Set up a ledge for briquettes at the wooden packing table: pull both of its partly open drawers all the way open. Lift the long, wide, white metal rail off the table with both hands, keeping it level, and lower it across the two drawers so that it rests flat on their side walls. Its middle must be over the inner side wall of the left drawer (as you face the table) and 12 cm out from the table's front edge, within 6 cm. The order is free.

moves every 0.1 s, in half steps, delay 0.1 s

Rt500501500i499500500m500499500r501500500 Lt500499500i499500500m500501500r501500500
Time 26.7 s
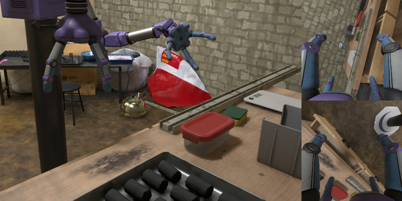C522 R451574465500600500562500579196t500390679i609500679m500609679r391500679 L549577598535518408411538474195t500610679i610500679m500390679r390500679

R500506502502498500500t500512500i488500500m500488500r512500500 L500500500500500502500t500488500i488500500m500512500r512500500
R498514504506498499500 L502502498500498504500i488500500m500512500r512500500
R497528508513496495500t500510499i489500499m500489499r511500499 L504504497499494508500t500490500i489500500m500511500r511500500
R494546513519492492500t500506499i490500499m500490499r510500499 L507508495499492512500t500494500i489500500m500511500r511500500
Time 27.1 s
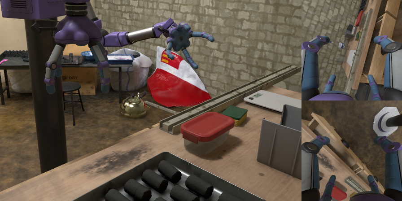C522 R451576466501600503561497579177t500402679i598500679m500598679r402500679 L550578598535519408411536473178t500599679i598500679m500402679r402500679

R490564517524488489500t500505500i489500500m500489500r511500500 L509510493500490518500t500495500i489500500m500511500r511500500
R489574523530488485500t500506500i488500500m500488500r512500500 L511512493499488522500t500495500i489500500m500511500r511500500
R487580525530488483500t500507500i487500500m500487500r513500500 L511510491497486522500t500494500i489500500m500511500r511500500
R487580527528488481500t500508500i495500500m500495500r505500500 L513512493497486522500t500492500i489500500m500511500r511500500
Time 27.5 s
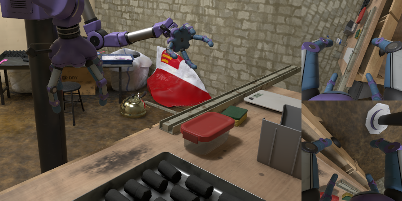C522 R449590471508597522553477582157t500409679i585500679m500585679r415500679 L552580597539523411409524466158t500592679i586500679m500414679r414500679

R486580531529490477500t500508500i495500500m500495500r505500500 L513512493497486522500t500492500i489500500m500511500r511500500
R486580531527492473500t500509500i497500500m500497500r503500500 L513512492499486522500t500491500i490500500m500510500r510500500
R488578533524492471500t500498500 L513514492499486522500t500491500i495500500m500505500r505500500
R488574533520494470500t500506500i484500499m500484499r516500499 L513514492497488522500t500491500i496500500m500504500r504500500
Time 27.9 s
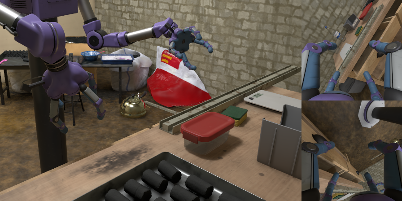C522 R446606478522588543540452578140t500419679i579500679m500579679r421500679 L555583595544528415410508456135t500581679i573500679m500427679r427500679

R488570535516498468500t500503500i499500500m500499500r501500500 L513514492497488522500t500491500
R490568533512502465500t500505500i497500500m500497500r504500500 L515514492497486522500t500496500i488500499m500512499r512500499
R494562532506504464500i507500500m500507500r493500500 L515516492499486522500t500497500i499500500m500501500r501500500
R498556532503506462500t500501500i504500500m500504500r496500500 L513516490499486522500t500491499i488500499m500512499r512500499
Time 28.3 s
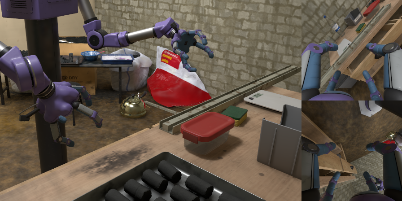C522 R445622487543573552523435572132t500422679i574500679m500574679r427500679 L558586593547535419415491447119t500572679i566500679m500434679r434500679

R502548532496508463500 L513514490499486522500t500498499i505500500m500495500r495500500
R506538531492510465500 L513516492499486522500t500501500
R513528528486514468500 L515514492497486522500
R519520524481516470500 L515514490497486522500
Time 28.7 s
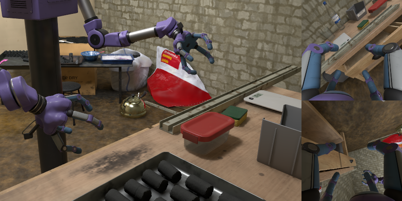C522 R447630493564562545511434574135t500423679i577500679m500577679r423500679 L561590592549541423424477440120t500571679i569500679m500431679r430500679

R521514523477518475500 L515516490499486522500
R525506525474518479500 L513514492499484522500
R527498525474518485500 L513514492499484522500
R527492523471518488500 L513514492497486522500
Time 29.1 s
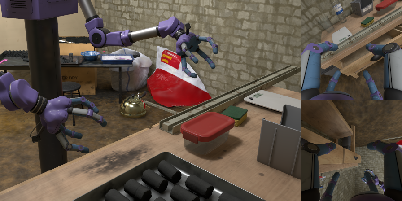C522 R452631497578556526511446584135t500423679i577500679m500577679r423500679 L564593590549548428436464432122t500571679i570500679m500430679r430500679

R525488523471518492500 L513514492497486522500
R525484523470516496500 L513512492497486522500
R528478521470514500500 L511512491499486522500
R530476520469510506500 L513510492499486522500
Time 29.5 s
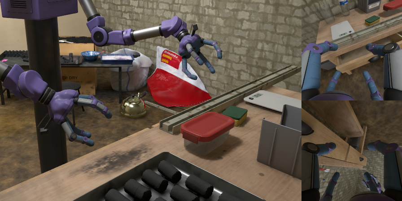C522 R457628500582557507519463591135t500423679i577500679m500577679r423500679 L567596588548554431448454428122t500571679i570500679m500430679r430500679

R534474516469506510500 L511512493499486522500
R539472513471504511500 L509510491497486522500
R546472505473502511500 L509512493497484522500
R552472500472498513500 L509508493499484522500
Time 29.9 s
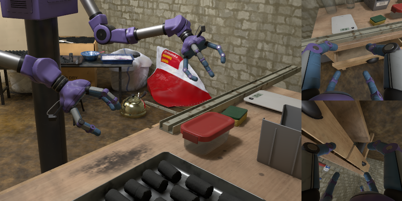C522 R465622503577562489525487596135t500423679i577500679m500577679r423500679 L569599587546561435466445424122t500571679i570500679m500430679r430500679

R559474493474496515500 L509508493500486520500
R566476490476492517500 L509508493500488518500
R572482488480490520500 L506508497500488516500
R576486487481488522500 L504504497498490514500
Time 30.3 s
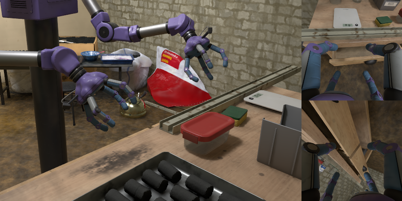C522 R477618501571568482520505598135t500423679i577500679m500577679r423500679 L571601585543567439480441422122t500571679i570500679m500430679r430500679

R574488489485484524500 L502502496499494510500
R569488494487482525500 L502502498499496506500
R558488501491484521500
R546490505494486517500
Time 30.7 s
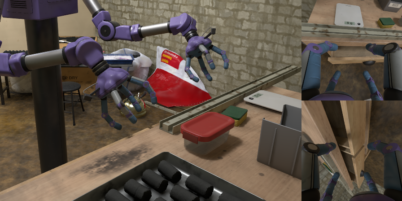C522 R493615500560578483505518598135t500423679i577500679m500577679r423500679 L571601585541569441488440421122t500571679i570500679m500430679r430500679

R534492504495488511500
R522494503497492508500
R510496503
R504498502500500502500
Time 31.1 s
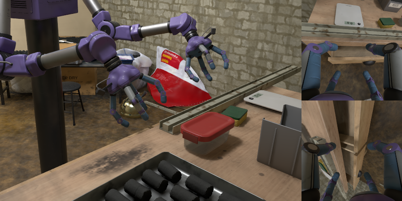C522 R498614501556581485497520598135t500423679i577500679m500577679r423500679 L571601585541569441488440421122t500571679i570500679m500430679r430500679

R500500500
hold
hold
R502510498
R506524497
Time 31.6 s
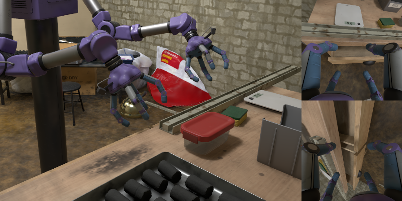C522 R498614501556581485497520598135t500423679i577500679m500577679r423500679 L571601585541569441488440421122t500571679i570500679m500430679r430500679

R511548493
R513568492
R511578493
R506578497
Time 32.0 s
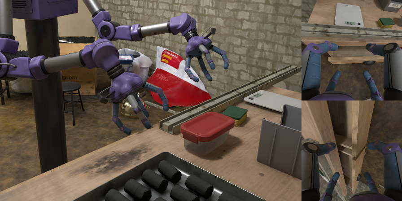C522 R501625500556582485497520598135t500423679i577500679m500577679r423500679 L571601585541569441488440421122t500571679i570500679m500430679r430500679

R500572500
R496562503
R489550511
R480540520
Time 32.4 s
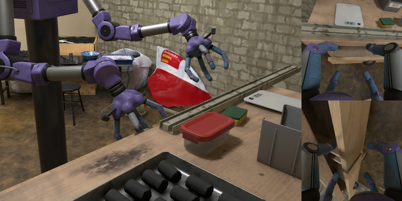C522 R501638500556582485497520598135t500423679i577500679m500577679r423500679 L571601585541569441488440421122t500571679i570500679m500430679r430500679

R464524534
R450510548
R429506568
R413506584t500505500r509511500
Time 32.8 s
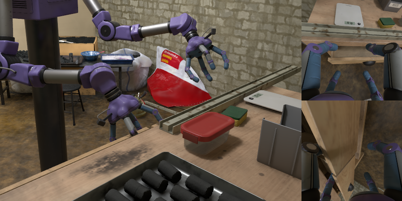C522 R494643506555582485497520598139t500419678i577500679m500577679r415489678 L571602585541569441488440421122t500571679i570500679m500430679r430500679

R407506588t500506501r511513501
R409506588t500507501r512514501
R409506586r513515500
R411506586t500507500r514516500
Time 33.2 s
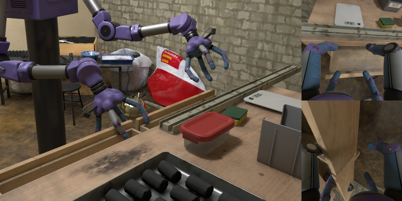C522 R480643520555582485497520598138t500420679i577500679m500577679r416491678 L571601585541569440488440421122t500571679i570500679m500430679r430500679

R416506581r515516499
R423508573t500507500r515513500
R441508557r514514500
R455508541t500506501r514515500
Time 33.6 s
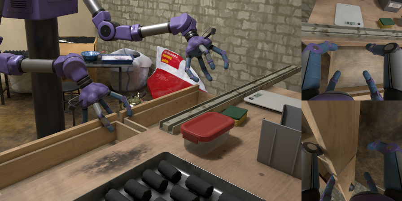C522 R464643535556582485498520598136t500422679i577500679m500577679r420496678 L571601585541569440488439421122t500571679i570500679m500430679r430500679

R468508528t500506501r513515500
R473508523r513515500 L500500500
R475510523
R475510523
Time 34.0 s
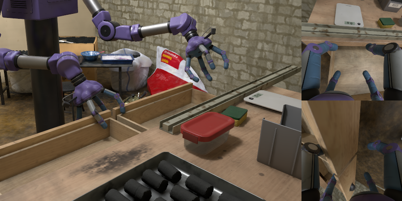C522 R458643541556581485498519598134t500423679i577500679m500577679r423499679 L571601585541569441488440421122t500571679i570500679m500430679r430500679

R475510521
R473510523
R473512523t500510500r513516499
Rt500512500r513518499
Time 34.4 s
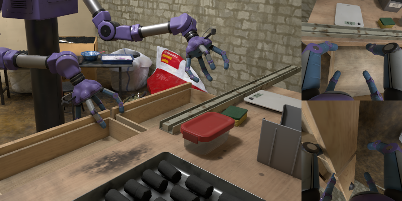C522 R457643542555582488495518598140t500417679i577500679m500577679r422496679 L571602585541569441488440421122t500571679i570500679m500430679r430500679

Rt500514500
Rt500515500r514520498
Rt500515500
R480510516t500509501i506500500m500506500r508521499
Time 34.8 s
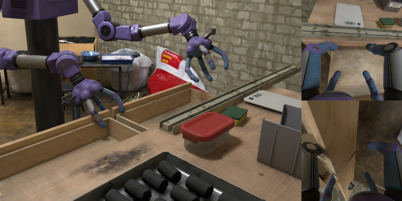C522 R457643542555583488495517598139t500419679i577500679m500577679r421495679 L571602585541569441488440421122t500571679i570500679m500430679r430500679

R489506509t500508501r507522499
R498496498r506523499
R512482485t500506501r505522499
R516458484t500503500
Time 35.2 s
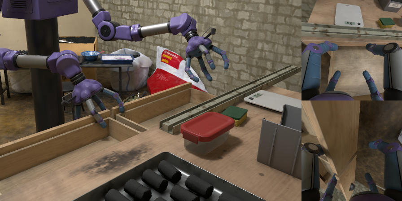C522 R459641540555583487497518598138t500425680i582500679m500582679r423509679 L571601585541569441488440421122t500571679i570500679m500430679r430500679

R511430489t500495499i501500500m500501500r501511498
R507410493t500492499r499502499
R509400491r494489501 L500500500
R520400480t500496500r493483501
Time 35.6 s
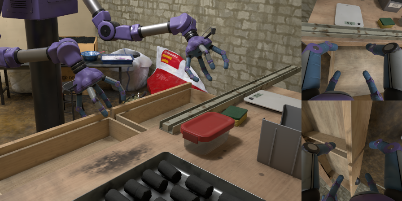C522 R460627539556582485497520598144t500420679i583500679m500583679r424518678 L571601585541569441488440421122t500571679i570500679m500430679r430500679

R537408464t500498500r494485501
R558424451500500502500t500514500i488500500m500488500r512491500
R577444443499502506500t500514500r512496500
R592462441499504510500t500511500i488500500m500488500r512499500
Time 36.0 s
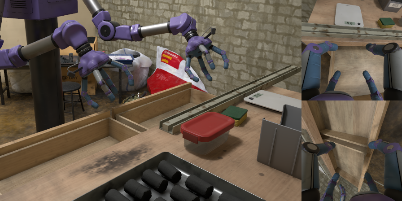C522 R469609531555582485497520598134t500425679i578500679m500578679r424501679 L571601585542569441488440421122t500571679i570500679m500430679r430500679

R598472441499504512500t500501500i495500500m500495500
R597476443498504514500t500503500i495500500m500495500r504500500
R599480445500506516500t500500499i499500500m500499500r501500500
R601484448500506516500t500509499i487500499m500487499r513500499
